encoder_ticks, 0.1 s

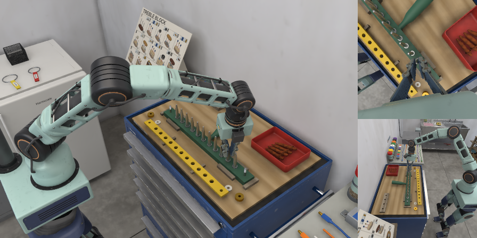R joints 59 46 40 83 -14 61 -87, 532 -255 84, 11 24 -97, 90 -43 0, 11. Torso joints 439. Base. Camera -55 -866 905, 43 65 -63, 81 -58 -6
2723,2566,2501,2987,1891,2743,1063,11,439,0,0,2048

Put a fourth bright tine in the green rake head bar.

2721,2569,2499,2988,1889,2740,1063,0,439,0,0,2048
